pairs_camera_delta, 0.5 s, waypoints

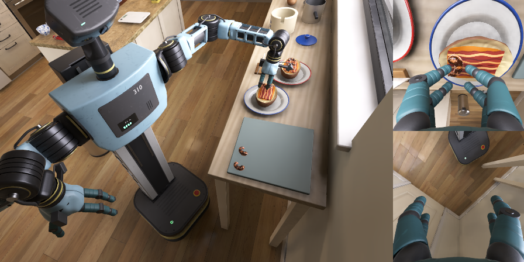R -277 212 544, 12 62 78, 93 -35 13, 112, tips 19 -66 131, 19 66 131, -19 66 131, -19 -66 131. L 325 -228 1038, -1 58 81, -34 76 -55, 23, tips 19 19 132, 19 -20 131, -19 -19 131, -19 19 131. Base. Camera 788, -12 -61 -78

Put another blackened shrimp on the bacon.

R: thumb thumb_x=+0 thumb_y=+0 thumb_z=+0 index index_x=+0 index_y=+0 index_z=+0 middle middle_x=+0 middle_y=+0 middle_z=+0 ring ring_x=+0 ring_y=+0 ring_z=+0 | L: position x=-18 y=+2 z=-43 rotation rx=+0.5 ry=+2.6 rz=+3.3 grip=+12 thumb thumb_x=+0 thumb_y=+6 thumb_z=-1 index index_x=+0 index_y=-6 index_z=+0 middle middle_x=+0 middle_y=-7 middle_z=+0 ring ring_x=+0 ring_y=+6 ring_z=+0 | base forward=+0 left=+0 turn_left=+0.0
